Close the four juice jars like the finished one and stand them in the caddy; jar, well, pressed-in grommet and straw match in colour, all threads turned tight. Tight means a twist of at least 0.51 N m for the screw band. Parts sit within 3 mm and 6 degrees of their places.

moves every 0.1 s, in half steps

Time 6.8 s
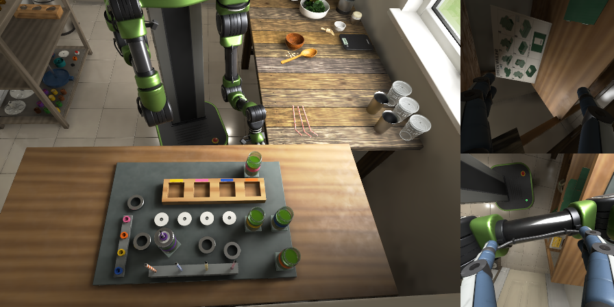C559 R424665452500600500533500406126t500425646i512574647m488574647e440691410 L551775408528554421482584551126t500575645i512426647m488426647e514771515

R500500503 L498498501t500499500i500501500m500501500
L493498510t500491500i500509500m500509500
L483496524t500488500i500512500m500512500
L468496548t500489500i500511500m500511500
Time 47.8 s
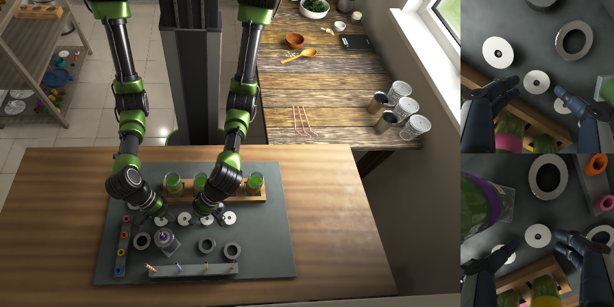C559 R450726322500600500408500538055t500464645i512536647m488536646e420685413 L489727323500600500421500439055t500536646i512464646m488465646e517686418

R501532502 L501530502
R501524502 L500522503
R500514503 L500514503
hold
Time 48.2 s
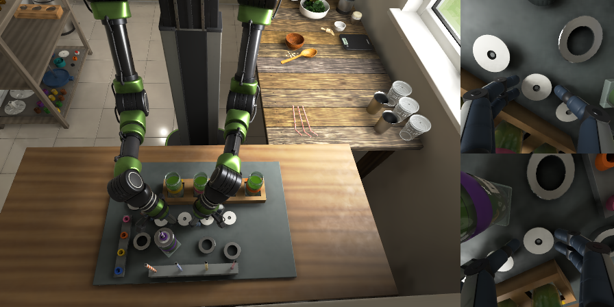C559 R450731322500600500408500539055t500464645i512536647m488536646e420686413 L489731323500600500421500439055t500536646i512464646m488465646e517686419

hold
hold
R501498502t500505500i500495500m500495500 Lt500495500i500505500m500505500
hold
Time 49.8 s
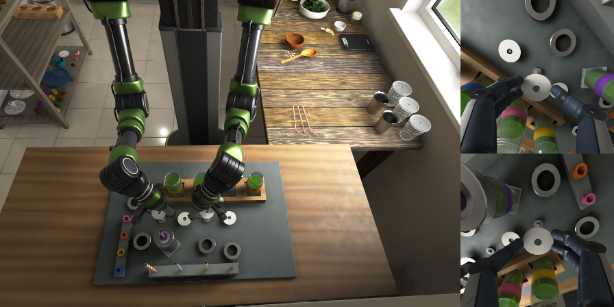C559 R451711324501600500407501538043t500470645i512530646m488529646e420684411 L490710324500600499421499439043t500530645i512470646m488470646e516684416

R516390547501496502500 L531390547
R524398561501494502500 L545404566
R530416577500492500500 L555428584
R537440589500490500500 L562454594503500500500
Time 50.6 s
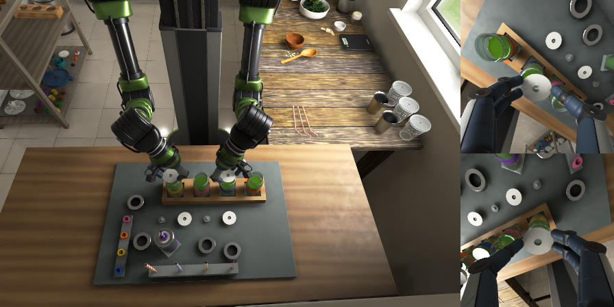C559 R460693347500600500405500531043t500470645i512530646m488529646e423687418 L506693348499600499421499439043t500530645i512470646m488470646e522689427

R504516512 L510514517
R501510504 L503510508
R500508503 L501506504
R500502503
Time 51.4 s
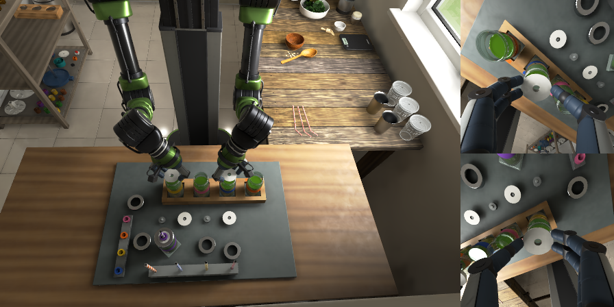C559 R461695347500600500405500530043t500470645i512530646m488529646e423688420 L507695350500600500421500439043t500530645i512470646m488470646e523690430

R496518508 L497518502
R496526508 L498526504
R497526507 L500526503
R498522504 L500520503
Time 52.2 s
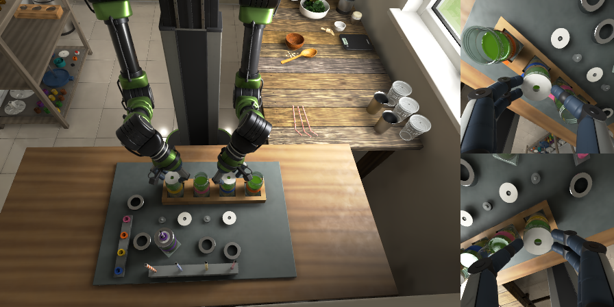C559 R460701348500600500405500530044t500469645i512530647m488530646e422690424 L507701350500600500421500439044t500531645i512470646m488469646e523691433

Rt500496500i500504500m500504500 Lt500504500i500496500m500496500
Rt500495500i500505500m500505500 Lt500505500i500495500m500495500
Lm500496500
Lt500503500i500497500
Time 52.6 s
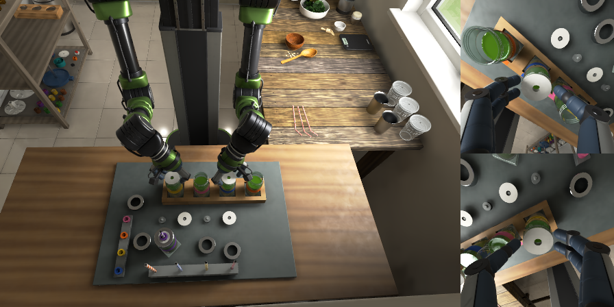C559 R460701348500600500405500530053t500464645i512535646m488534646e422690424 L507701350500600500421500439053t500536645i512465646m488465646e523691433

hold
Rt500499500
hold
hold
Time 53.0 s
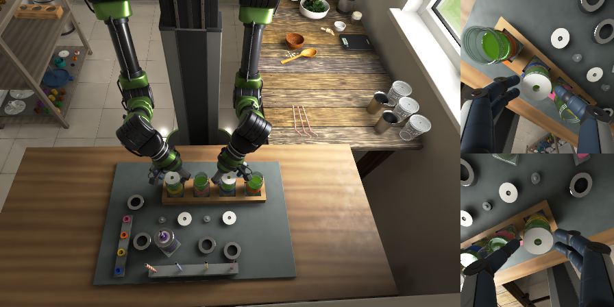C559 R460701348500600500405500530055t500463645i512535646m488535646e422690424 L507700350500600500421500439055t500536645i512465646m488464646e523691433

R500480500500498500500 L498480501
R503460493500494500500 L498462494500502500500
R512450472499480498500 L502450469500510500500
R520458449500462500500 L505458442500518500500
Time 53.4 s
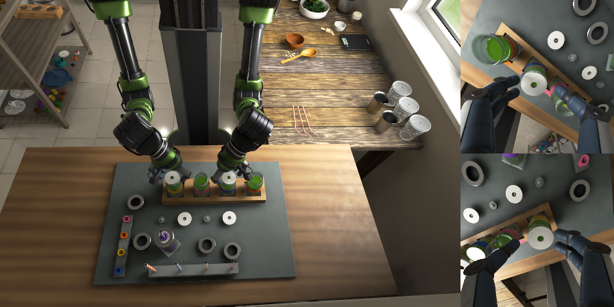C559 R461695346500600500403500523055t500463645i512535646m488535646e423688420 L507694347500600500419500442055t500536645i512465646m488464646e523690429

R530484425500446500500 L508484415499524498500
R535516411498438501500 L508516404499528498500
R534552414498440501500 L508554411500526500500
R531576426499448498500 L506580429498522501500
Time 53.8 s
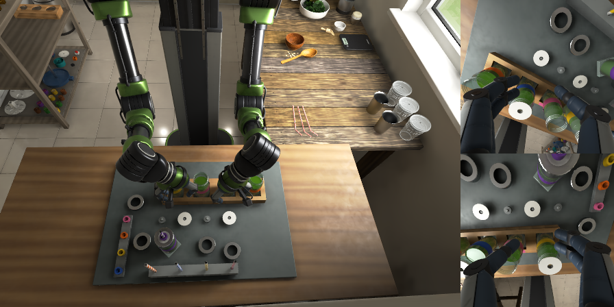C559 R467697332499600500400499491055t500463645i512535646m488535646e427680405 L508697332500600500411500454055t500536645i512464646m488464646e524684415

R524594444499460498500 L506598454498516501500
R517602461499470498500 L504604470497510500500
R508596480497482500500 L502596486497506500500
R503580490 L501580494
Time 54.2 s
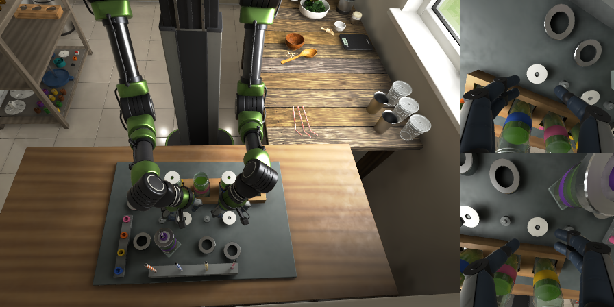C559 R470716323500600500405500470055t500463645i512535646m488535646e429676399 L509717324500600500408500461055t500536645i512464646m488464646e524684414

R500556497 L500554500
R500536500 L498534501
R500522503 L498520501
R500512503 L498512501
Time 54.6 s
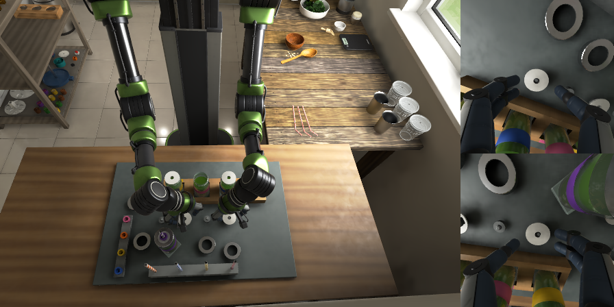C559 R470723323500600500405500470055t500463645i512535646m488535646e429677400 L509723324500600500408500461055t500536645i512464646m488464646e524685416

R500506503 L500506503
hold
hold
hold
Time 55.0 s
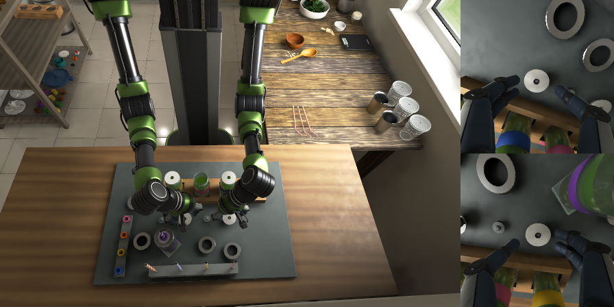C559 R470724323500600500405500470055t500463645i512535646m488535646e429677400 L509724324500600499408500461055t500536645i512464646m488464646e524685416

R498510504500498500500 L498510501
R498522504 L498524501502500499500
R497532502 L500532503
R498532501501500502500 L500532503
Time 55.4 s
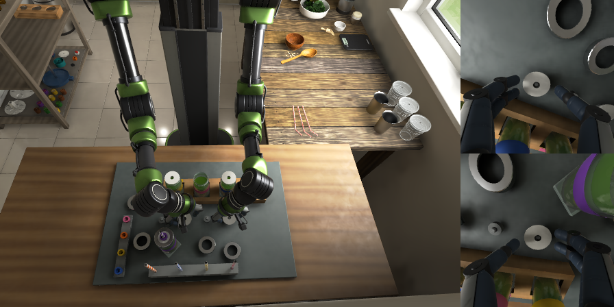C559 R470728323500600500405500469055t500463645i512535646m488535646e429677401 L509728324500600500408501462055t500536645i512464646m488464646e524685417

R498524501 L500522503
R500514503t500504500i500496500m500496500 L500514503t500496500i500504500m500504500
Rt500505500i500495500 Lt500495500i500505500m500505500
hold
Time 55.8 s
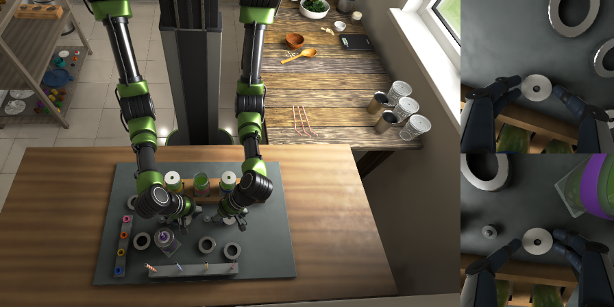C559 R470731323499600500405500469049t500467645i512532647m488532646e429677400 L509731324500600500408500462049t500533645i512468646m488468646e524685417

Rt500505500i500495500m500496500 Lt500495500i500505500m500505500
Rt500502500i500499500m500499500 Lt500498500i500502500m500502500
Rt500502500i500498500m500498500 Lt500498500i500502500m500502500
Ri500499500m500500501 Lt500497500i500502500m500502500
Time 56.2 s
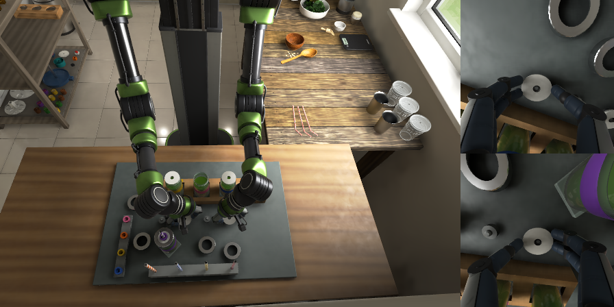C559 R470731323499600500405500469044t500469645i512530647m488530646e429677400 L509731324500600500408500461044t500531645i512470647m488470647e524685417

Rt500502500i500498500m500499500
hold
R500490503t500502500i500498500m500498500 L498490501i500503500
R500480503t500502500i500497500 L498478501
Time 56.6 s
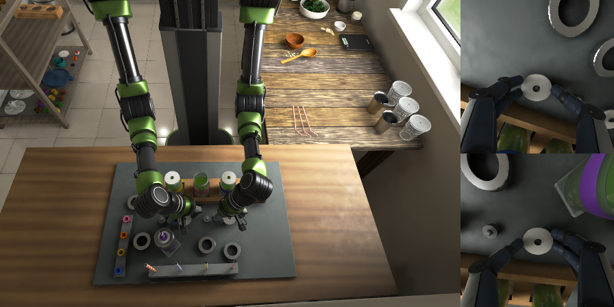C559 R470730323499600500405500469043t500470645i512530647m488530647e429677400 L509730324500600500408500461043t500530646i512470647m488470647e524685417

R500462503 L498456501
R500442503t500503500 L500436503
R501416504500502500500 L502408506500498500500
R503396508500504500500 L508390511500494500500
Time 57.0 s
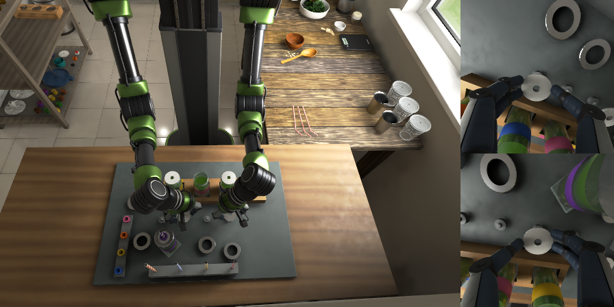C559 R470719323500600500405500470043t500470646i512529647m488530647e429676400 L510718324500600500408500461043t500530646i512470647m488470647e524685416

R511386522500508500500 L520382525500486500500
R518386536500512500500 L531386540501478502500
R529398558500520500500 L546398558501468502500
R535412573502528499500 L558416571500460500500
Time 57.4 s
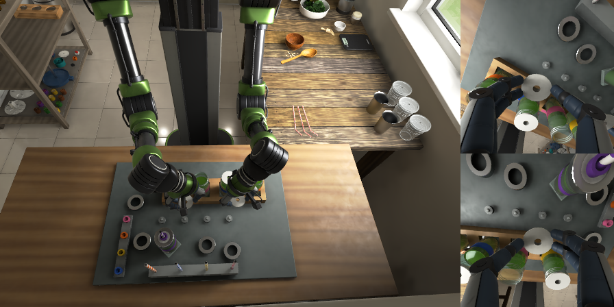C559 R474700330500600500402499478043t500470646i512529647m488530647e431677401 L516698332500600500415500448043t500530646i512470647m488470647e526685416

R544436589502532499500 L568440584502454499500
R546456592502534499500 L571462589502450499500
R541480581500530500500 L564486580502456499500
R531496564500524500500 L550502563502464499500
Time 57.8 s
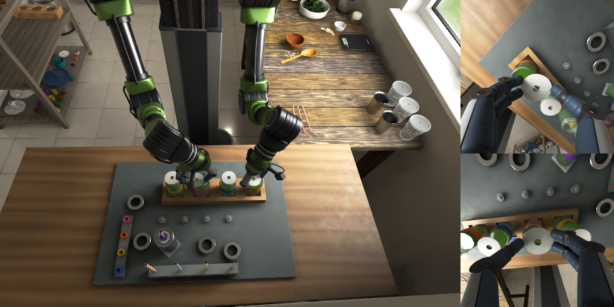C559 R482692345500600500400500498043t500470646i512529647m488530647e433682410 L528692346500600500433500426043t500530646i512470647m488470647e528689426

R519506540500516500500 L531510540502478499500
R509510523 L515512521500488500500
R503510510 L507512510
R500508503 L502508503500498500500
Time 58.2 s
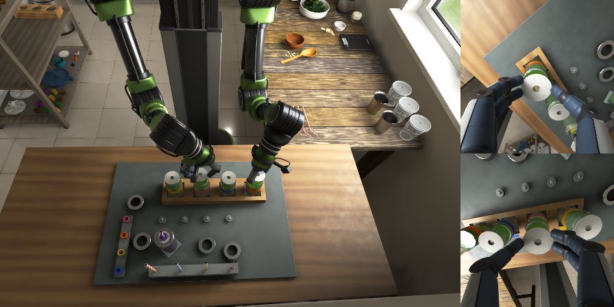C559 R484694349500600500400500503043t500470646i512529647m488530647e433684415 L531694350500600500439500421043t500530646i512470647m488470647e529691431

L500504503
hold
hold
hold
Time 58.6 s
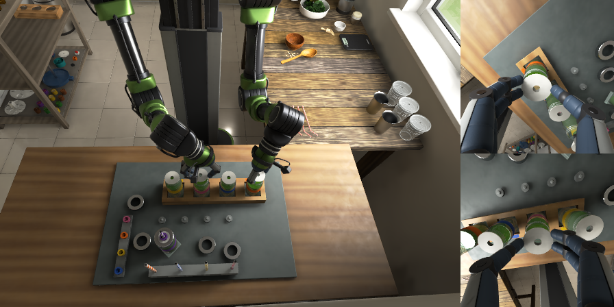C559 R484695349500600500400500503043t500470646i512529647m488530647e433684415 L531695350500600500439500421043t500530646i512470647m488470647e529691432

hold
hold
R497500502
hold
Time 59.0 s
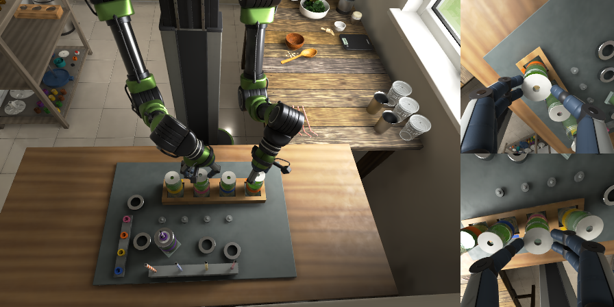C559 R484695349500600500400500503043t500470646i512529647m488530647e433684415 L531695350500600500439500421043t500530646i512470647m488470647e529691432

hold
hold
R500508503 L498506504
R500518503 L497516507
